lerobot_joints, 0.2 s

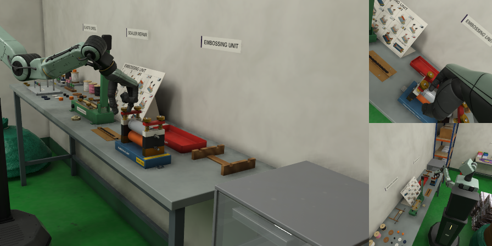R joints -27 53 59 34 -96 -60, 651 427 182, 0 0 -100, -10 100 0, 22, tips 19 28 149, 20 85 150, 8 52 90, -14 49 79. Torso joints 617. Base. Camera 1986 -218 534, -79 55 -26, 57 82 3
{"j1.pos": -27.1, "j2.pos": 52.8, "j3.pos": 59.5, "j4.pos": 34.2, "j5.pos": -96.0, "j6.pos": -59.8, "grip.pos": 19, "thumb_x.pos": 19.1, "thumb_y.pos": 27.5, "thumb_z.pos": 148.6, "index_x.pos": 19.9, "index_y.pos": 84.6, "index_z.pos": 149.8, "middle_x.pos": 8.3, "middle_y.pos": 52.0, "middle_z.pos": 89.9, "ring_x.pos": -13.7, "ring_y.pos": 48.8, "ring_z.pos": 79.2, "t1.pos": 617.5, "forward.pos": 0.0, "left.pos": 0.0, "turn_left.pos": 0.0}

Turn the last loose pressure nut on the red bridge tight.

{"j1.pos": -29.5, "j2.pos": 51.3, "j3.pos": 62.7, "j4.pos": 33.5, "j5.pos": -96.1, "j6.pos": -57.2, "grip.pos": 18, "thumb_x.pos": 19.0, "thumb_y.pos": 27.7, "thumb_z.pos": 148.6, "index_x.pos": 19.5, "index_y.pos": 84.6, "index_z.pos": 149.8, "middle_x.pos": 8.2, "middle_y.pos": 52.0, "middle_z.pos": 90.0, "ring_x.pos": -13.7, "ring_y.pos": 48.8, "ring_z.pos": 78.4, "t1.pos": 617.4, "forward.pos": -0.2, "left.pos": 0.0, "turn_left.pos": 0.0}
